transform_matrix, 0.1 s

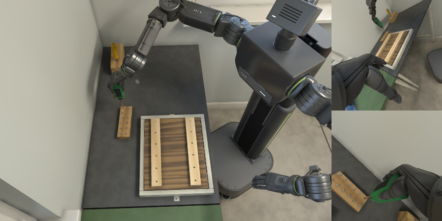R 591 -365 983, 0 -2 -100, 90 -44 1, 36, tips 10 17 107, 20 65 109, 1 66 110, -15 64 105, -26 46 93. L 331 342 1018, 0 0 -100, -50 87 0, 81, tips 13 10 103, 18 -89 104, 3 -90 105, -11 -90 102, -24 -88 86. Base. Camera 808 406 1993, -29 -46 -84, -85 53 0
right matrix: 0.444 0.896 0.004 0.591 0.896 -0.444 -0.021 -0.365 -0.017 0.013 -1.000 0.983; gripper: 0.036; thumb: 0.010 0.017 0.107; index: 0.020 0.065 0.109; middle: 0.001 0.066 0.110; ring: -0.015 0.064 0.105; little: -0.026 0.046 0.093
left matrix: -0.867 -0.499 0.001 0.331 -0.499 0.867 -0.004 0.342 0.001 -0.004 -1.000 1.018; gripper: 0.081; thumb: 0.013 0.010 0.103; index: 0.018 -0.089 0.104; middle: 0.003 -0.090 0.105; ring: -0.011 -0.090 0.102; little: -0.024 -0.088 0.086
base: 0.000 0.000 0.000

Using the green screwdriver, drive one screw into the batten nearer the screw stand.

right matrix: 0.445 0.896 0.002 0.590 0.896 -0.444 -0.022 -0.365 -0.019 0.011 -1.000 0.977; gripper: 0.021; thumb: 0.005 0.054 0.096; index: 0.019 0.056 0.108; middle: 0.002 0.053 0.107; ring: -0.012 0.049 0.102; little: -0.024 0.044 0.093
left matrix: -0.867 -0.499 0.001 0.331 -0.499 0.867 -0.005 0.342 0.001 -0.005 -1.000 1.018
